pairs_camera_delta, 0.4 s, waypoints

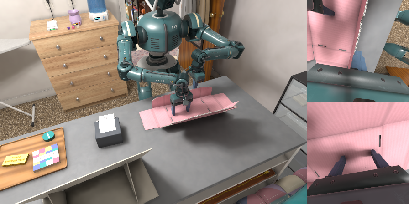R 152 52 1124, 4 76 65, -94 25 -23, 76. L 244 -86 1186, 4 74 67, -30 -63 71, 0. Base. Camera 805, -3 -75 -66

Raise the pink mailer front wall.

R: position x=-1 y=+12 z=+13 rotation rx=+0.5 ry=-0.6 rz=+0.0 grip=+1 | L: position x=+14 y=+44 z=-19 rotation rx=-0.5 ry=-0.3 rz=-0.1 grip=+1 | base forward=+0 left=+0 turn_left=+0.0
